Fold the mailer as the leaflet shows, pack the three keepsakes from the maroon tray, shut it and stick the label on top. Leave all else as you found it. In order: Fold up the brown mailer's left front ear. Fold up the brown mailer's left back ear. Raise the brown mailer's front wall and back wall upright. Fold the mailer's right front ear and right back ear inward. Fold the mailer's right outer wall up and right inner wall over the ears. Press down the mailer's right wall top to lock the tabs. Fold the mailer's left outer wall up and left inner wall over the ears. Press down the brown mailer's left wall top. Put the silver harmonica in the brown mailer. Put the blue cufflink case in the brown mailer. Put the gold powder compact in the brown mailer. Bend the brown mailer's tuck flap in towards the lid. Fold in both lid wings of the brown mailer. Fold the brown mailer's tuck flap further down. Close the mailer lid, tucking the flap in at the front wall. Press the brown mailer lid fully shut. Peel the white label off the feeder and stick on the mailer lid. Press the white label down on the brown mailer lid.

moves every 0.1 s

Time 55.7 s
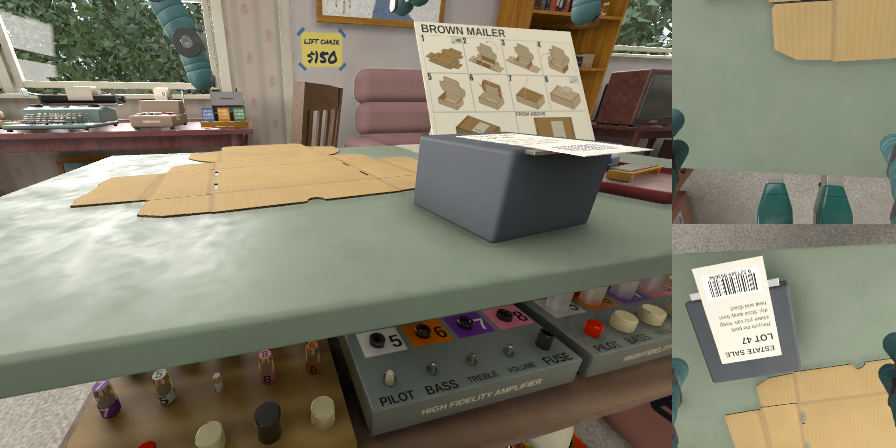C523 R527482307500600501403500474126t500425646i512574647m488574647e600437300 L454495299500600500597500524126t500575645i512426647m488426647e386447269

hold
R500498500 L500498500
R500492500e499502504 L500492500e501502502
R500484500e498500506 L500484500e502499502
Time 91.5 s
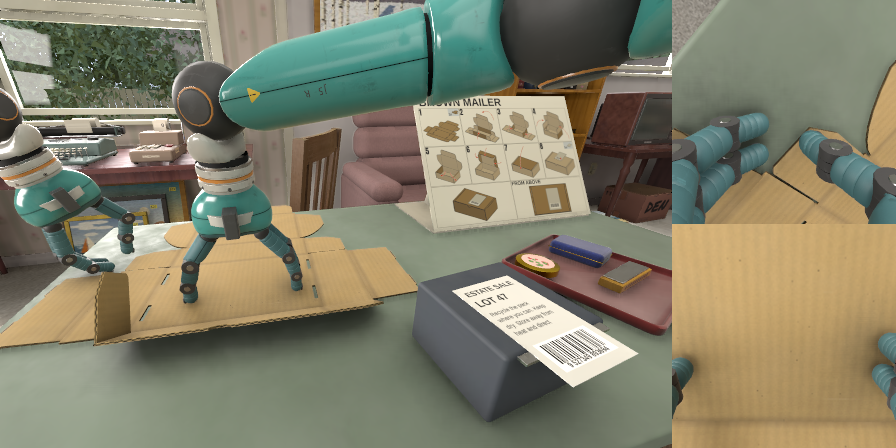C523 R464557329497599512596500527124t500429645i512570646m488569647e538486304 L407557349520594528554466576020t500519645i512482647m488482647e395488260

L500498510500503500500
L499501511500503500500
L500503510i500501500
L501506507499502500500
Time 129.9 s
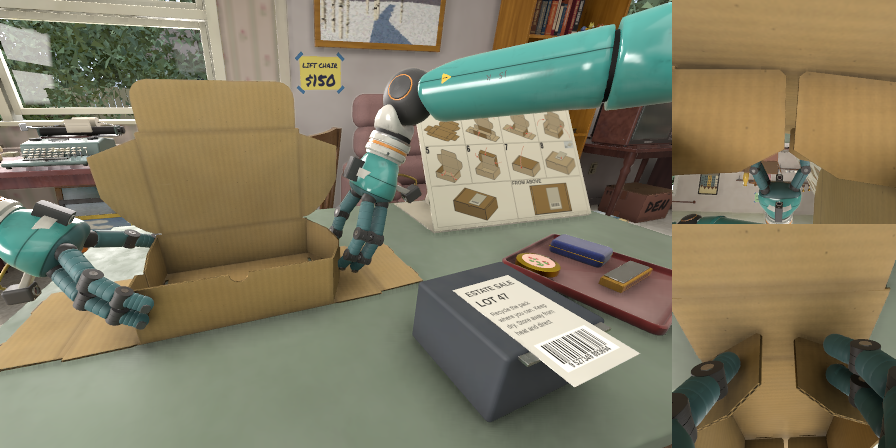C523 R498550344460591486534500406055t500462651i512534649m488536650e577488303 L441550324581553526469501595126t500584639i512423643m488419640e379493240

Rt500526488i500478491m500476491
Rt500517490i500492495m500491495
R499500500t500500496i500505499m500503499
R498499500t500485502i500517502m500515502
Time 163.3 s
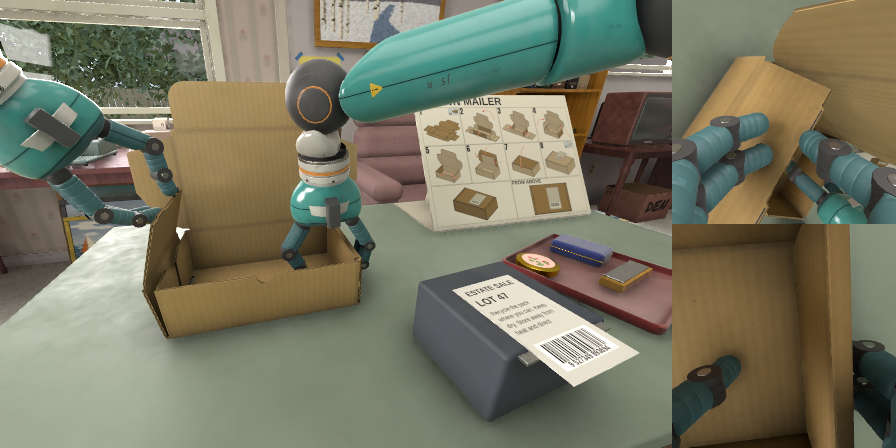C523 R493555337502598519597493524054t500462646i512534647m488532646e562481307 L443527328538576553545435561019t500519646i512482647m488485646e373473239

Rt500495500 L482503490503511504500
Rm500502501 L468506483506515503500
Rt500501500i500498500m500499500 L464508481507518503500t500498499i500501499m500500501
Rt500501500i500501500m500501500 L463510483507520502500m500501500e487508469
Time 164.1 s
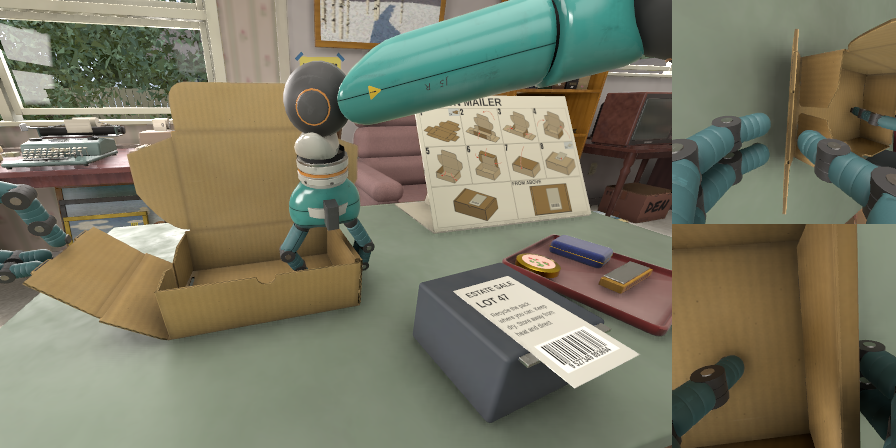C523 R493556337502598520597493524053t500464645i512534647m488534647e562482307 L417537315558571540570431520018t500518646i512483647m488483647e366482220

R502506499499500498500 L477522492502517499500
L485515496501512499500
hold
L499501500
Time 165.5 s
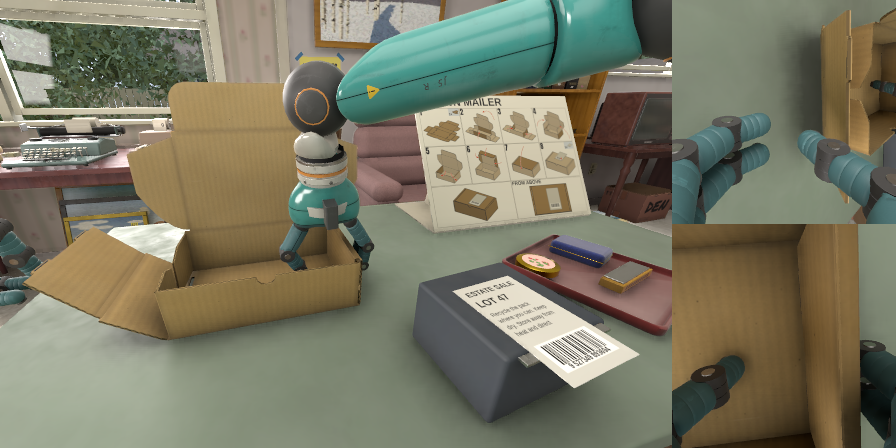C523 R493556337502598519597493524053t500464645i512534647m488535647e562482307 L410545313565570531571430507018t500518646i512483647m488483647e368488222

L511517503500500499500
L515514504501501498500t500504500i500496500m500497500
L519507505501501496500t500509500i500491500m500491500
L521499506501501495500
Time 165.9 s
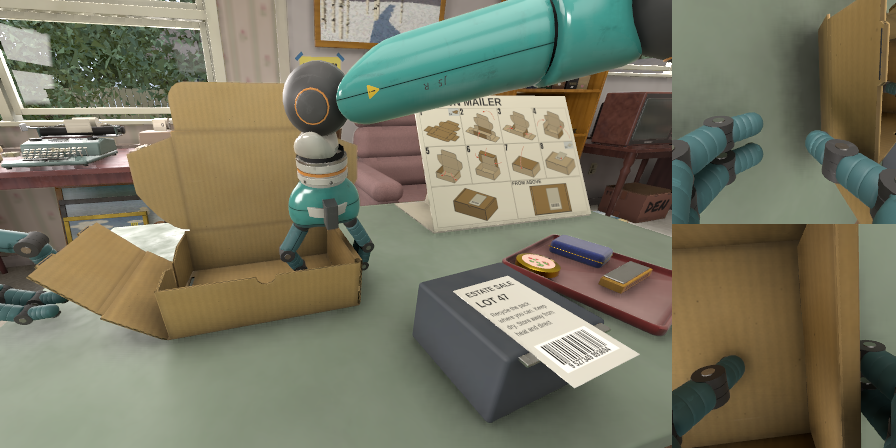C523 R493556337502598519597493524053t500464645i512534647m488535647e562482307 L417550315568567531569428506028t500523646i512478647m488478647e370493224

L523492507501501495500t500507500
L525488507502501495500
L528488508502501495500
L529489508501500495500
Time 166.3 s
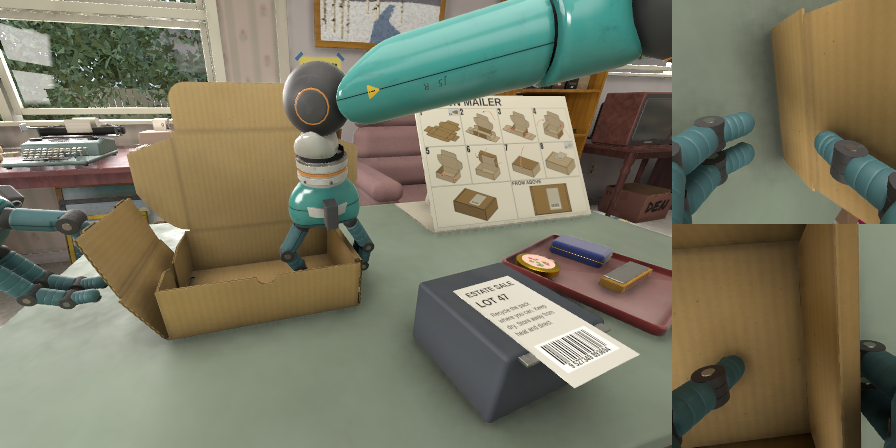C523 R493556337502598519597493524053t500464645i512534647m488535647e562482307 L429545318574560531563422503040t500529646i512472647m488472647e372495227

L531491508501500496500
L531494509501501497500
L526497508
L520500506500500499500
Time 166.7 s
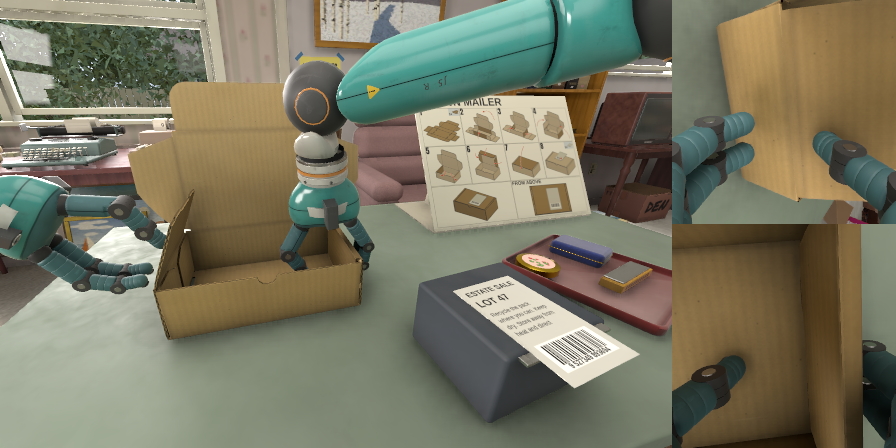C523 R493556337502598519597493524053t500466645i512535647m488535647e562482307 L441542321576557531560420501039t500528645i512472647m488472647e375497232

L512501503
Rt500498501 Lt500504501
Rm500497500 L502501501
Rt500497501m500497499
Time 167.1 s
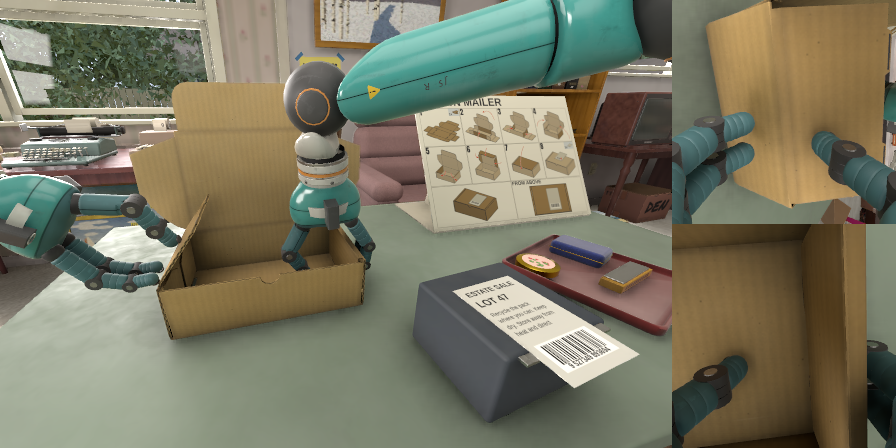C523 R493556337503598519597493524053t500467645i512536647m488536647e562482307 L443542322576556531559419501038t500527645i512472647m488472647e376498233

Rt500496501i500498499 Lt500505501
Ri500497499m500496499 L502502501500500501500t500502501i500501500m500501500
L506503502498499508500t500497500i500504499m500503499
Rt500495501i500497500 L511504504495497516500t500493499i500507499m500506499e500473518
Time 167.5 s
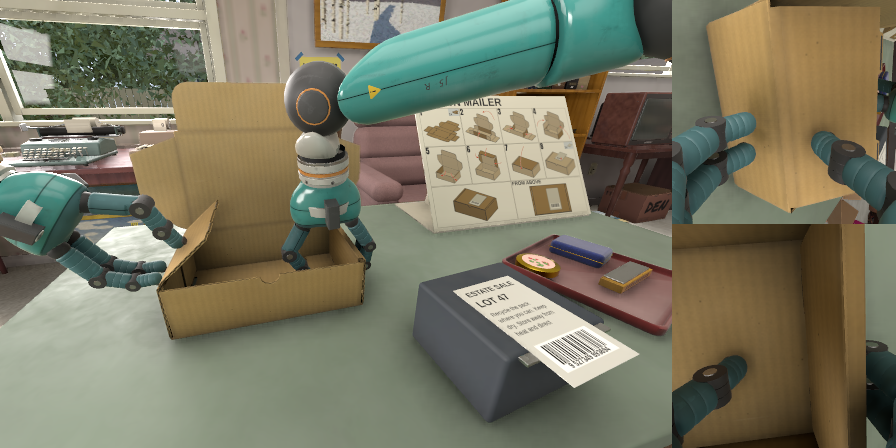C523 R493556337503598519597493524053t500466645i512536646m488536646e562482307 L445543322572563531565424504035t500526645i512474646m488474646e376496234

Rm500496500 L512506505494496523500t500486496i500511497m500511497
Rt500495501i500497500 L511508505493495527500t500486496i500512497m500512497
Rt500495501i500497500m500496500 L507509504492494528500t500504502i500497501m500498501
L506511504492494528500
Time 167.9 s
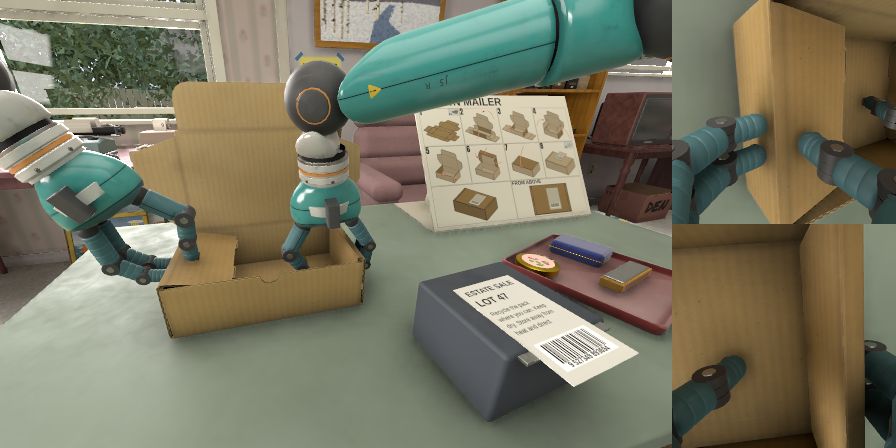C523 R493556338503598519597493524053t500465645i512535647m488535647e562481307 L448546323540588527588455516024t500521644i512479645m488479645e380481247

L506514505492494530500t500509504i500494503m500494503
Rm500496500 L503514505492494530500t500505502
Rt500495502 L500514505492494531500t500501500i500499500
Rt500495501m500496499 L499513505492494530500t500492497i500505498m500505498
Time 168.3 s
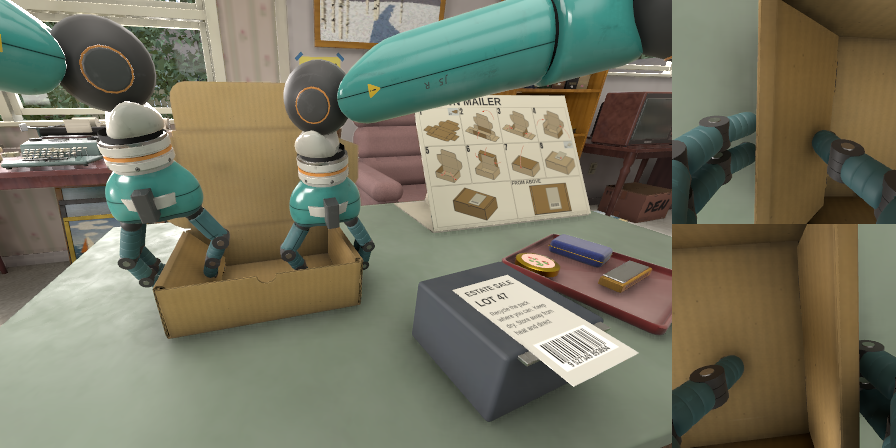C523 R493555337502598519597493524053t500464646i512533647m488533647e562481307 L449551325495598517596500526036t500528646i512475647m488475647e396475263

Rt500496501m500497499 L499509505494495526500
Ri500501500 L499505504496496521500i500505499
Rm500499500 L499502502498498512500i500505499m500504499
Rt500498501 L498501501499499504500t500496500i500505499m500505499
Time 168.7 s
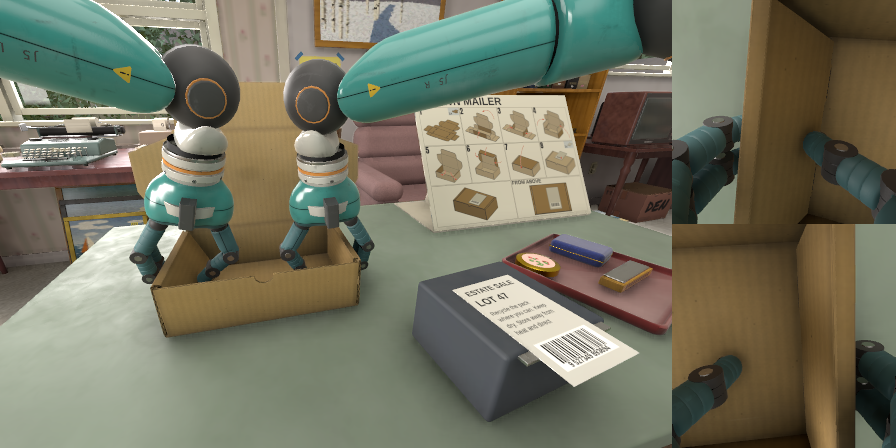C523 R493555337502598519597493524053t500463646i512534647m488532646e562481307 L448553326470595511592525530026t500522644i512479646m488478646e412475272

Rm500501500 Li500505499m500506499
L498500500t500494499i500506499m500506499
Rt500499501 Lt500493498i500506499m500506499
Rt500499500m500501500 L499500500t500491497i500506498m500507498
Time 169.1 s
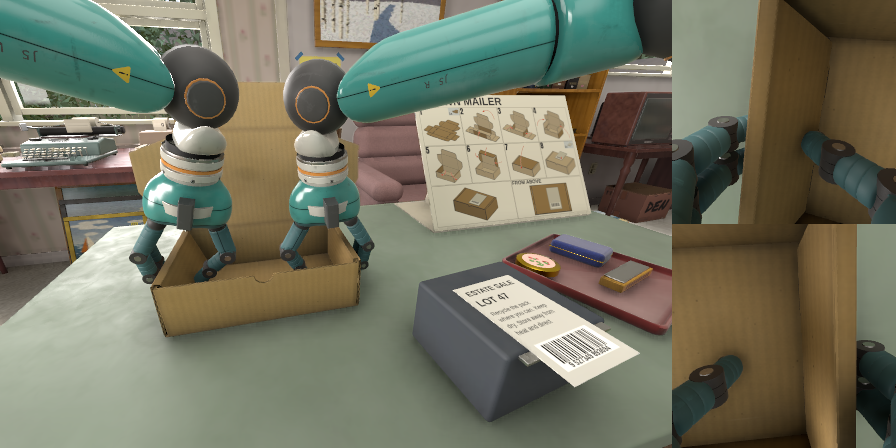C523 R493555337502598519597493524054t500463646i512534647m488533646e562481307 L448553326470595511592525530022t500520645i512481646m488481646e412475272

L499499500t500490497i500507498m500507498
Rt500499500m500501500 L498499500t500490497i500508498m500508498
Lt500490497i500509498m500509498
Rt500500501 L499500500500500499500t500488496i500509497m500509497
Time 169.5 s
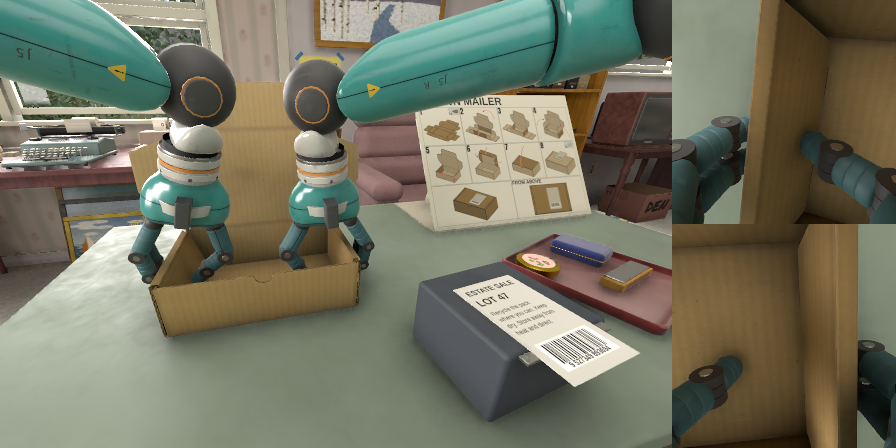C523 R493555337502598519597493524054t500463645i512534647m488534646e562481307 L447553326471595511592525530020t500519645i512483646m488483646e411475271

L499500500501501494500t500487496i500510497m500510497
L498501500503503489500t500486495i500510496
L497502500504503485500t500485495i500511496m500511496
L497502499505503483500t500485494i500512496m500512496
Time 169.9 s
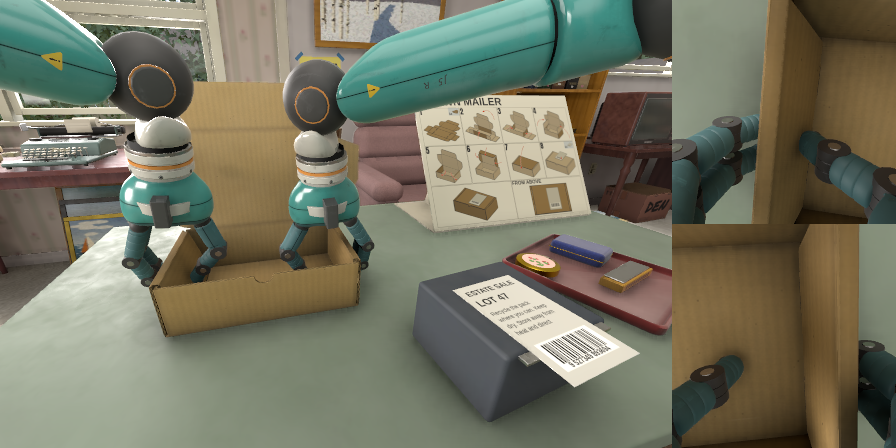C523 R493556337502598519597493524053t500464646i512534647m488534646e562481307 L447553326489598517596506528017t500518645i512484645m488484645e403475267

Rt500501500 L497503499505504482500t500484494
L497504499505504481500t500483493i500512496m500512496
L498505499504504482500
L499505500503504486500t500481492i500512496m500512496
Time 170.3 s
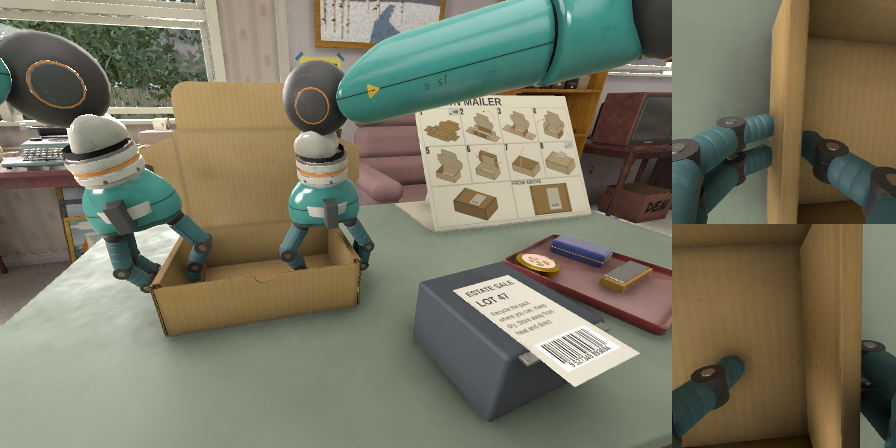C523 R493556337502598519597493524053t500464645i512534647m488534646e562481307 L446553326515596524595480522012t500516645i512488644m488487644e390478258

L500504500502502492500t500481491
L502504500t500481491i500511497m500511497
Lt500482491i500511496m500511496
Li500512496m500512496
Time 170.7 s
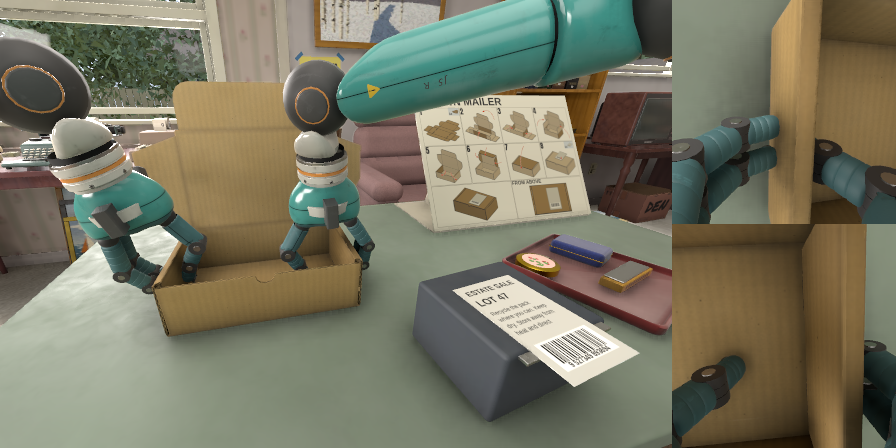C523 R493556337502598519597493524053t500465645i512535647m488535646e562481307 L446553326519595525595476521005t500511643i512490644m488489644e388480255

R503505500 Lt500482491
R507497501499499502500t500506499i500495499m500495499 L503503500499500501500i500513496m500513496
R511486503498498505500t500513498i500490499m500491499 L503503500499500502500t500483492i500510497m500510497
R510474504499498505500t500517496i500487498m500488498 L502503500499500502500t500485493i500508498m500508498
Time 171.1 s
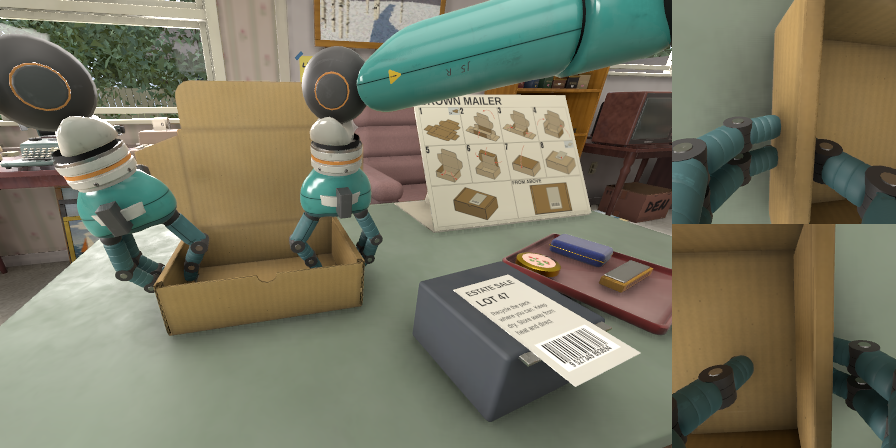C523 R496551338497598517597498525038t500474644i512528646m488529646e567480307 L446553326517595525595478521005t500512644i512491644m488490644e388479256

R508470503499499503500t500514497i500488498m500488498 L501503499t500486493i500507497m500507498
R505476502t500492502i500504501m500503501 Lt500487494i500506498m500506498
R502490500m500507502 Lt500488494
Li500505498m500505498
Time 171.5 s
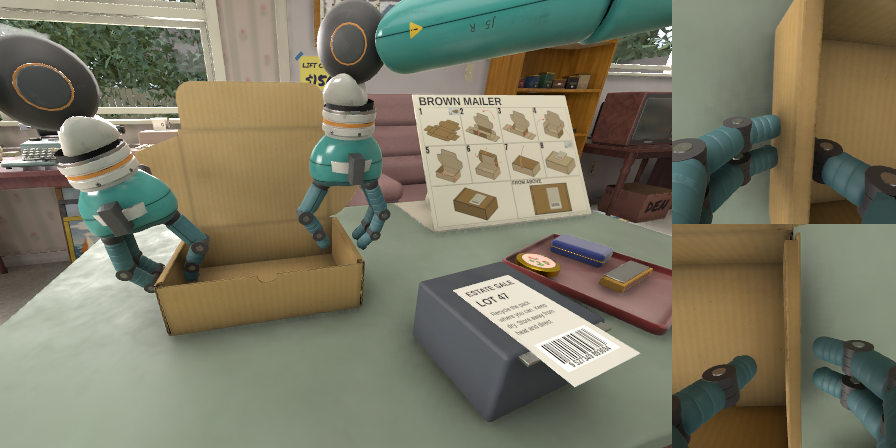C523 R498543338495599517597500526040t500471645i512528646m488528646e571475307 L446553326517595525595478521005t500512644i512491644m488490644e389479256

R500501500t500496501 Lt500489495m500505499
R500500500i500501500 L500500500500500500500
hold
Lt500487494i500506498m500507498
hold
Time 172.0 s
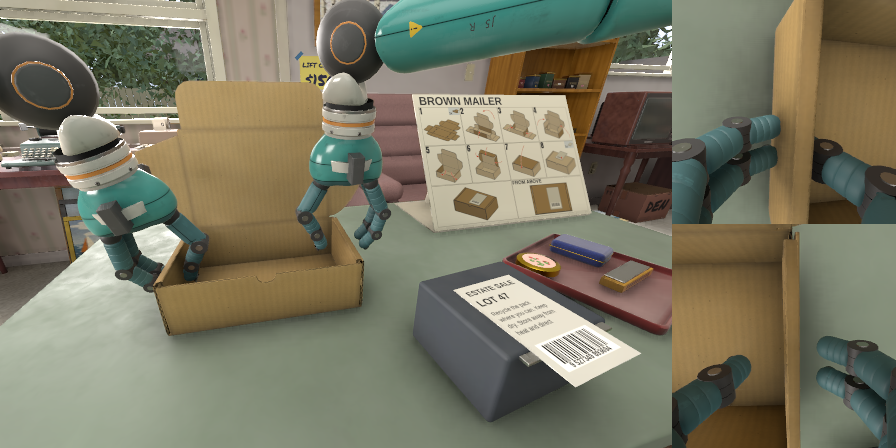C523 R498543338496599517597500526044t500469646i512530647m488530646e571475307 L446553326516596525595478521005t500512644i512491644m488490645e389479256

hold
R501489501t500502500i500498500m500499500 L501503499t500488495m500506499
R503478501 L501504498499500499500t500492497i500503500m500503500
R502476501t500507498i500495499m500495499 L500504497t500491496
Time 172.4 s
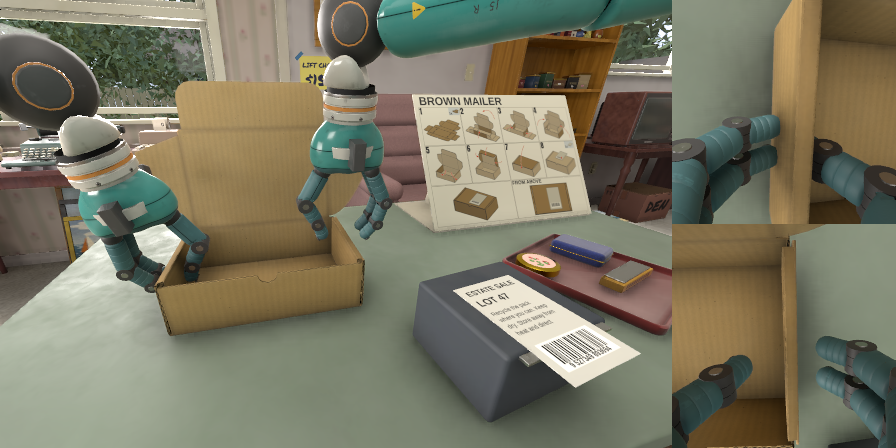C523 R498538338495598517597500526042t500470646i512529647m488529646e572472307 L446553325517596524595478521006t500512644i512490644m488489645e389479256

R501480500500500500500t500505500i500495500m500495500 L500505498t500490495i500505499m500505498
R498481499500499502500t500504500 Lt500488495i500507498m500507498
R495483496500499504500t500503501i500496501m500496501 Lm500507497
R490485491501498507500t500504500i500496500m500496500
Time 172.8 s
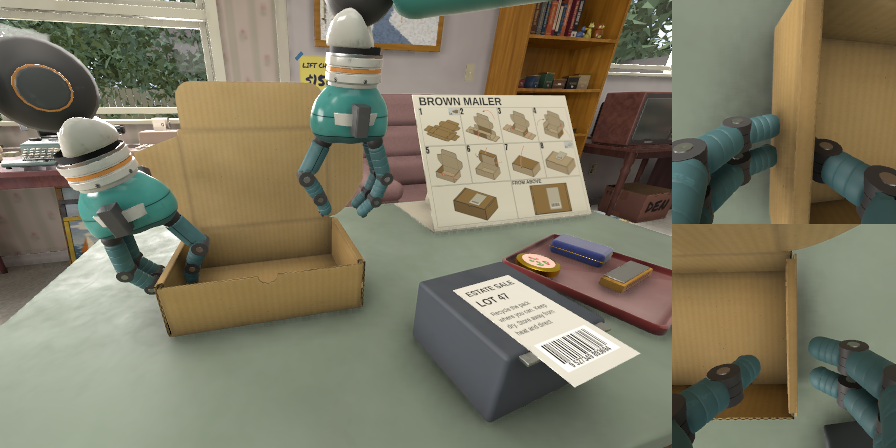C523 R498530337492598517596503527031t500476645i512524647m488524647e574469307 L446553325517595524595477521005t500512644i512490645m488489645e389479256

R485488486502497512500t500505500i500495500m500495500 Lm500507498
R479492480502496517500t500505500i500495500m500495500 Lt500488494m500506498
R474495476502495520500t500505500i500495500m500495500
R470498475501495521500t500505500i500495500m500495500
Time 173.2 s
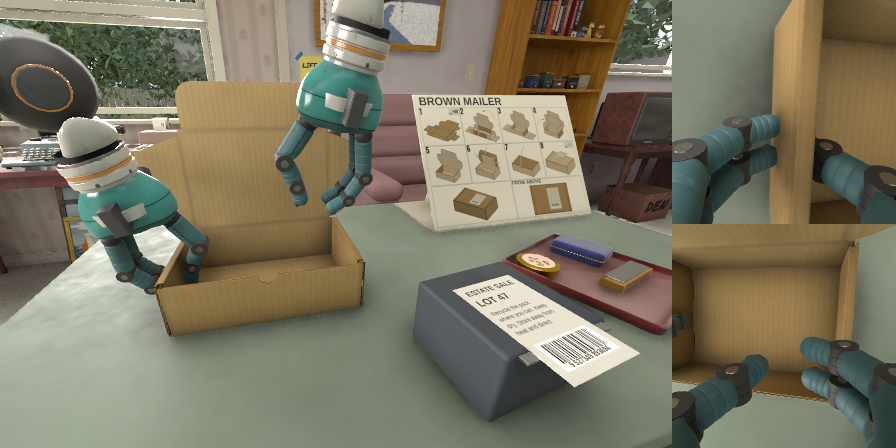C523 R488525329469593519591524533020t500482645i512518647m488519647e580471305 L446553325517595524595477521005t500512644i512490645m488489645e389479256

R468500478500495521500t500505500i500495500m500495500
R466502482499495520500t500504500i500495500m500495500
R464504485498494518500t500504500i500495500m500495500
R463506488497494517500t500502499i500498499m500498499e491521499
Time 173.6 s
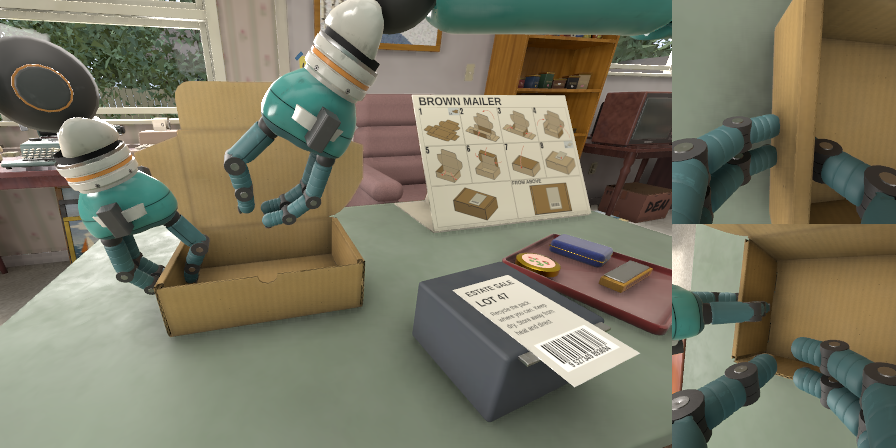C523 R475525321444582515579547539010t500487645i512513647m488514647e582480304 L446553325517596524595477521005t500512644i512490645m488489645e389479256

R465507491497495515500t500507498i500495498m500495498e489521500
R470507493497496513500t500502499i500498499m500498499e489520499
R476507494497497510500t500505498i500495499m500495499
R483505496498498507500t500502501i500498501m500498501
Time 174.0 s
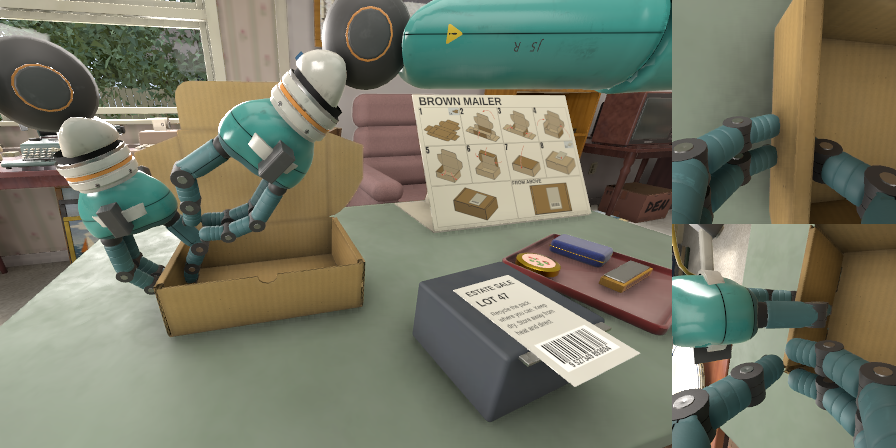C523 R459528316426567506563566542000t500492644i512509645m488509645e577488303 L446553325517596524595478521005t500512644i512490645m488489645e389479256

R487509496499498504500i500498501m500498501
R486510496499498504500t500501502i500497501m500498501
R484512496499498504500t500502501m500496501
R485511497499499504500t500502499i500498499m500498499
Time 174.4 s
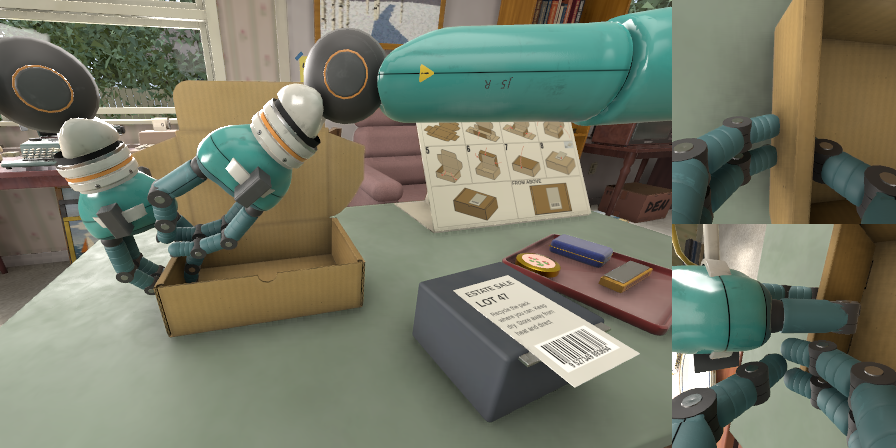C523 R452532314422562502557570542000t500494645i512506647m488506647e572494303 L446553325517596524595478521005t500512644i512490645m488489645e389479256

R488509498t500508496i500494497m500494497
R494505498500500501500t500513494i500490496m500491496
Rt500511495
R500501500t500503499i500497499m500497499
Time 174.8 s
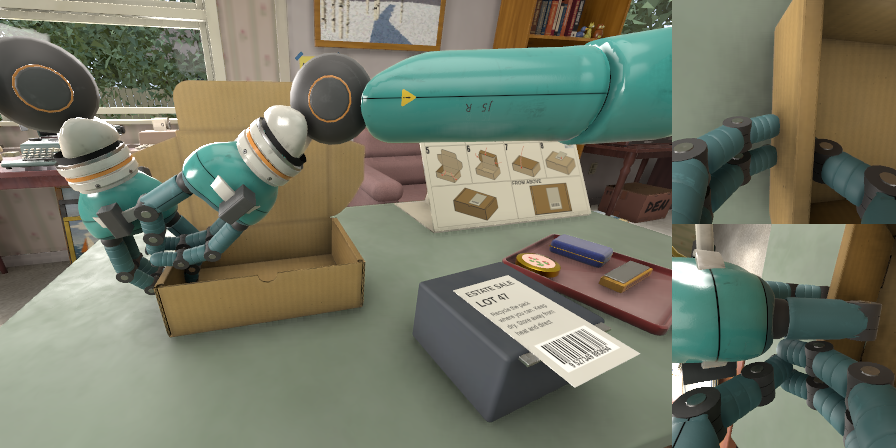C523 R449534314420560502555572542000t500497644i512503646m488504646e570496302 L446553325517596524595478521005t500512644i512490645m488489645e389479256

Rt500501500i500499500m500499500
R499501500t500501500
R497503499m500499500
R495506499
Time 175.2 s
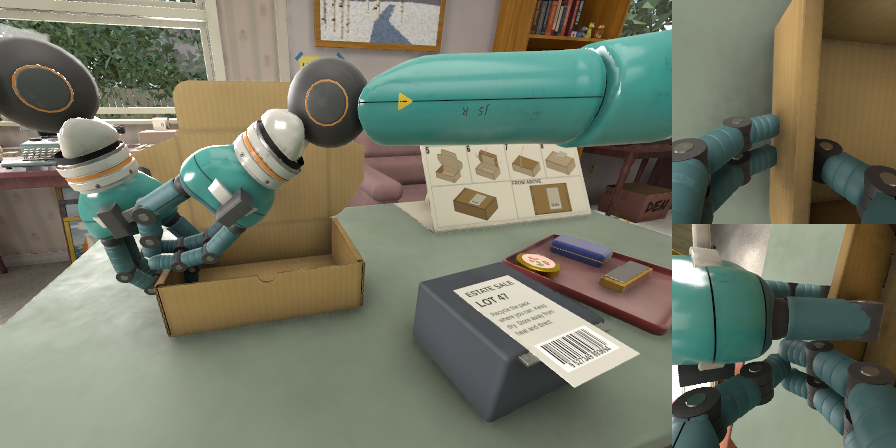C523 R448535313420560501555572542000t500496645i512504646m488505646e569497302 L446553325517596524595478521005t500512644i512490645m488490645e389479256

R497509499
R499509500
R501509501
R502508501
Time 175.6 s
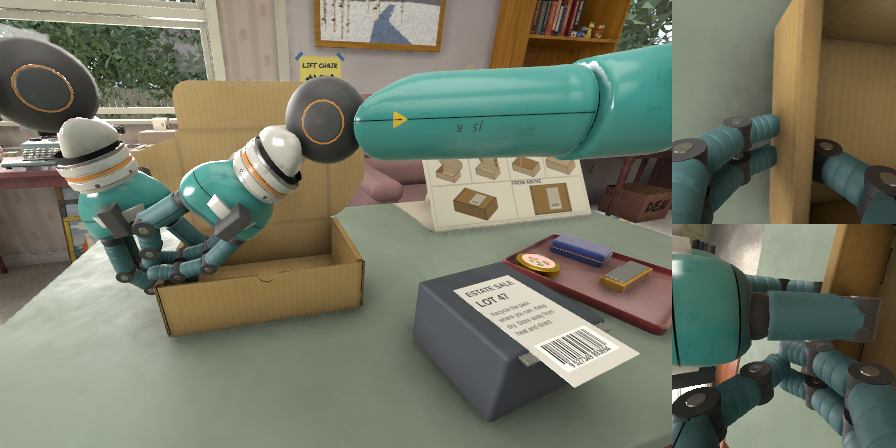C523 R448538313420560502555572542000t500495645i512504646m488502645e568499302 L446553325517596524595478521005t500512644i512490645m488489645e389479256

R503510501t500502499
R504513501t500502499
R505514500
R506516500m500506502
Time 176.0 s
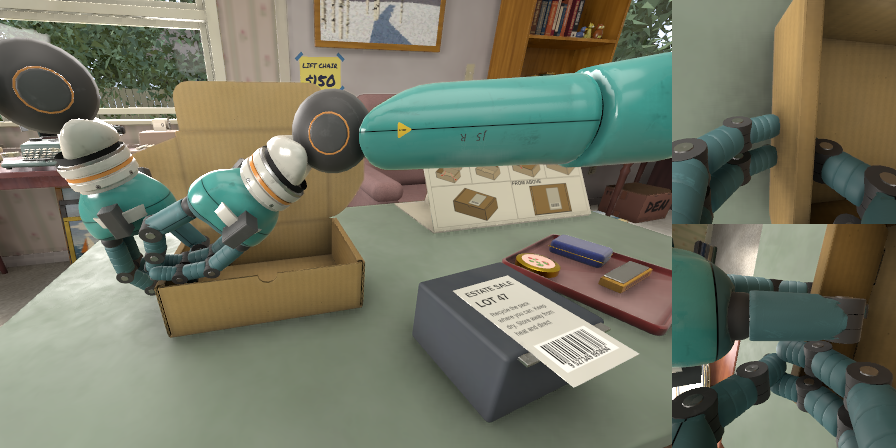C523 R448540314419559502554573542000t500493646i512503646m488496642e569500301 L446553325517596524595477521005t500512644i512490645m488490645e389479256

R506517500t500504498
R506517499t500504498
R505516499
R505515499m500511505
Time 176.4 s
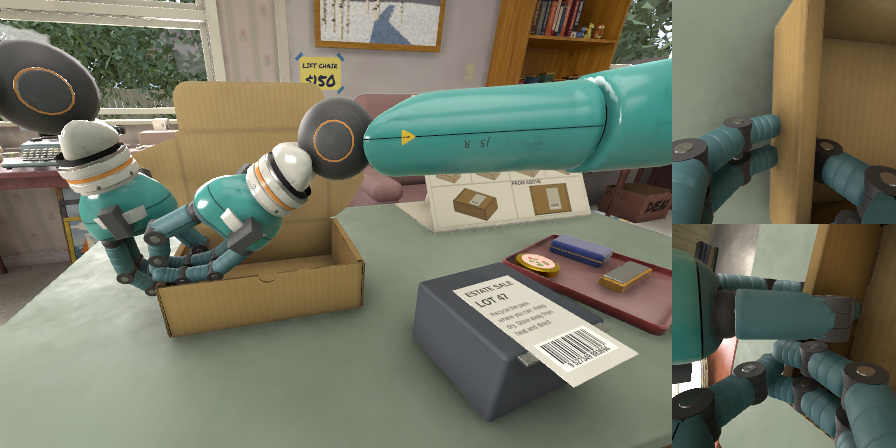C523 R449541314419559502554573542000t500491646i512500645m488493640e570501301 L446554325517596524595478521005t500512644i512491645m488490645e389480256

Rt500505498
Rm500512505
R504513499t500504498i500502501
R501507498m500513505
R498499498
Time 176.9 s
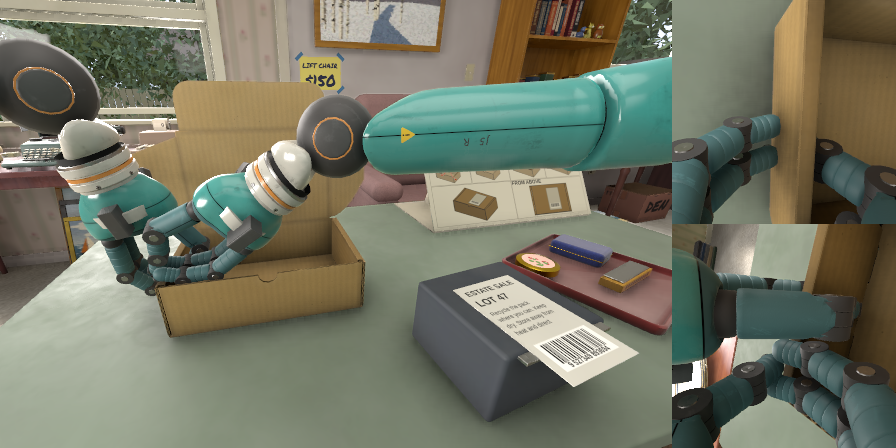C523 R449541314420559502555573542000t500492645i512501645m488495641e570501301 L446554325517596524595478521005t500512644i512491645m488490645e389480256

R497489498
R498480499t500502499 Lt500490496i500505498m500504499
R505475502m500507503 Lt500497499i500502500m500501500
R514477505 L500501500499500501500t500501500i500499500m500499500
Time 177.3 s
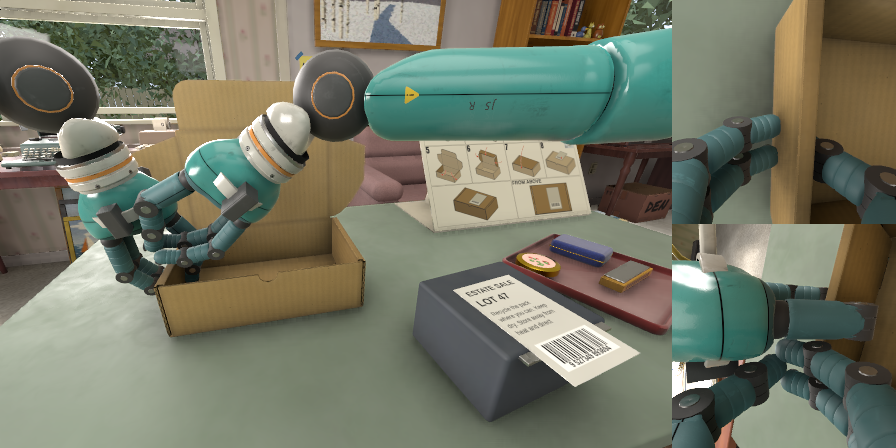C523 R450532314420561502555572542000t500493645i512503646m488505645e571497302 L446553325517596524595478521007t500514645i512490645m488490645e389479256

R523482507501501497500t500499500i500502500m500503501e519479503 L502496499498499506500t500502500i500498500m500498500
R530487508501502493500t500494501i500506501m500505501 L503489498496498511500t500503500i500496500m500497500
R536489508501504490500t500490501i500510501m500508501 L503482498496497512500t500503500i500496500m500496500
R540490509500506488500t500493501i500508501m500506501 L503479498496497510500t500510500i500488501m500488501
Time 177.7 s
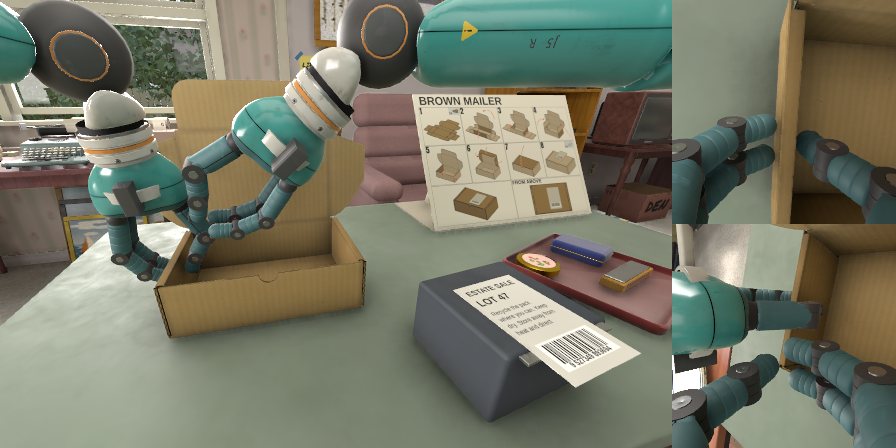C523 R465526318428569507565564540007t500486646i512509647m488512646e580487303 L447547324502598519597493525015t500517645i512486645m488486645e393475261

R545491511499508486500t500493500i500508500m500507500 L502481497497499507500t500510500i500488501
R552491513498511484500i500506500m500505500 L501482497498500505500t500504500i500495501m500495501
R557491514496513483500t500496500i500505500m500505500 L499482498499500502500t500502501i500496501m500497501
R559492514495515482500t500496500i500505500m500504500 L496481499500500499500i500499500
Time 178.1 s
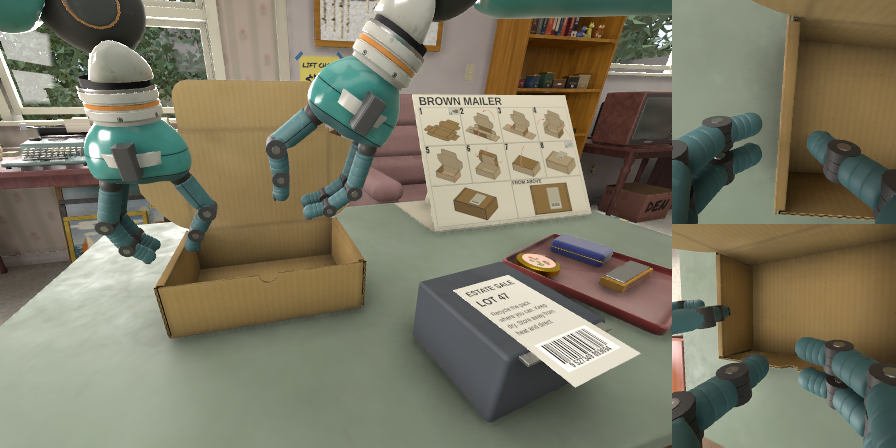C523 R485523323445583514582550527018t500481646i512516647m488517646e591475300 L447540323496598517597500526030t500524645i512477646m488477646e395469263

R560493515493517481500i500504500m500503500e518471492 L489481497501500497500t500501500
R561495515491519481500t500496500i500505500m500504500 L483481495501501495500i500499500
R561498514491521482500 L479482494501501493500
R561501513492521484500t500497500i500505500m500504500 L476486493501501493500
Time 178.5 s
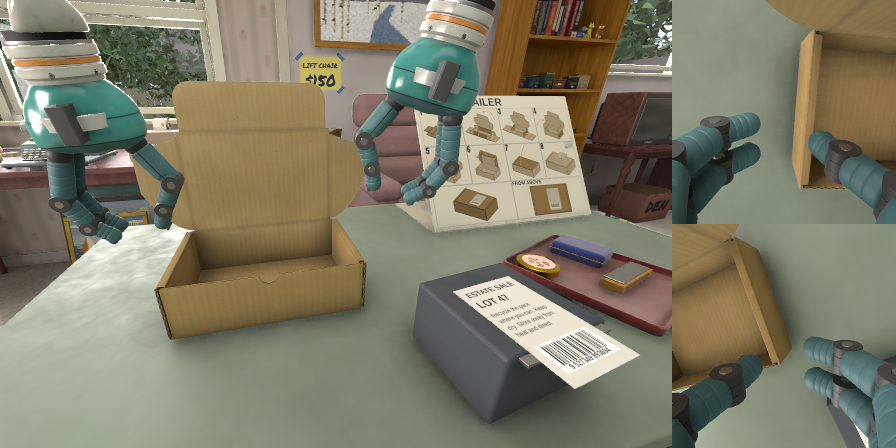C523 R513522330474596515596526496027t500477646i512521647m488521646e599465296 L441532321503598519597492525032t500525645i512476646m488476647e388466256

R562502512492521486500 L476489494502501493500
R563503511492521488500t500497500i500504500m500504500 L479492494502501493500
R563505509494520492500t500497500i500503500 L487497497501501496500
R564506508495520494500t500496500i500504500m500504500 L496499499
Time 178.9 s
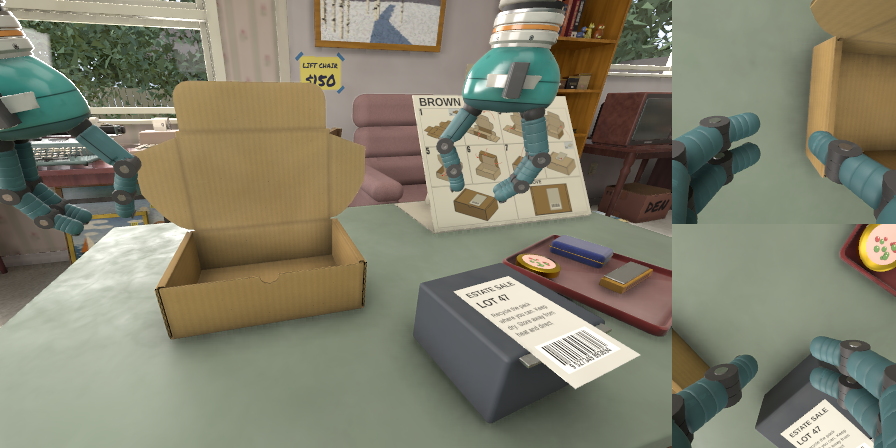C523 R541523334495599509593508464035t500473646i512525647m488525646e608461290 L432528319512597521596483523032t500525645i512476646m488476647e380465248

R564507507496520496500e524490477
R564508506497520498500t500497500i500504500m500504500e523488475 L501500500500500500500
R564508506498520500500t500497500m500504500 L500501500
R564507505499520500500t500496500i500503500m500504500
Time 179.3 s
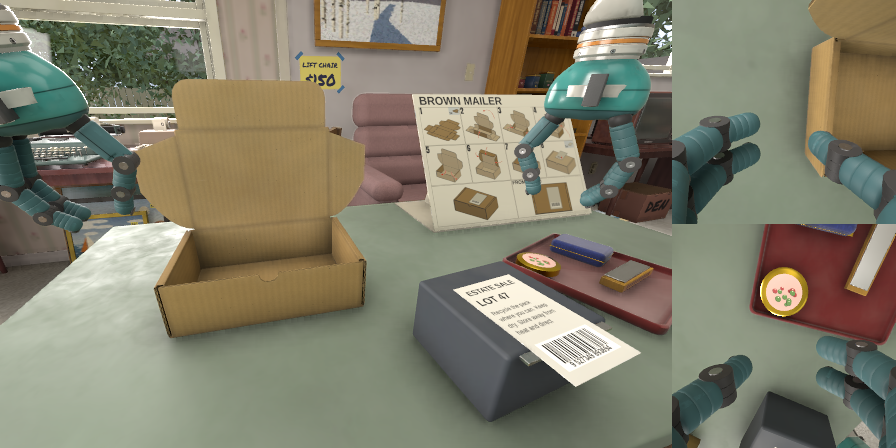C523 R570525338499600504577504437043t500470646i512530647m488530646e619456279 L432527319512597521596483523032t500525645i512476646m488476647e379464247

R562510504498519499500i500503500
R558508505498518500500
R551507504498516500500
R544506503499514499500
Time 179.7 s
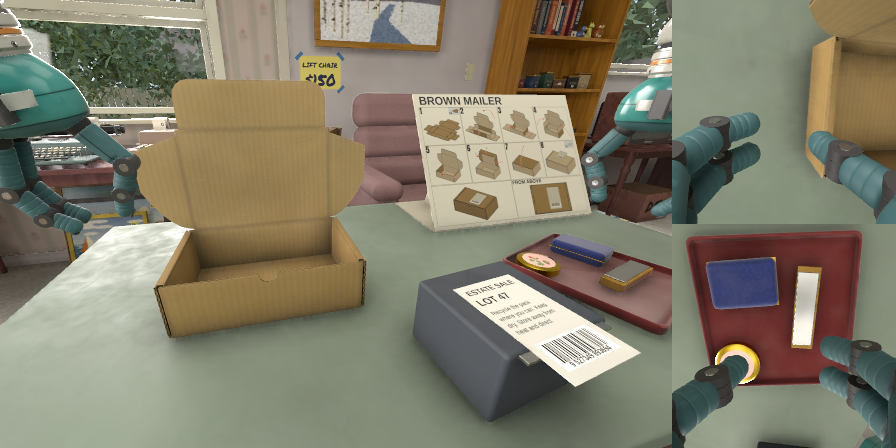C523 R598530340499600501555501416048t500467646i512532647m488532646e624455271 L432527319512597521596483523032t500525645i512476646m488476647e379464248

R539505503499512499500
R534504503499510500500
R520503502500506500500
L500500500
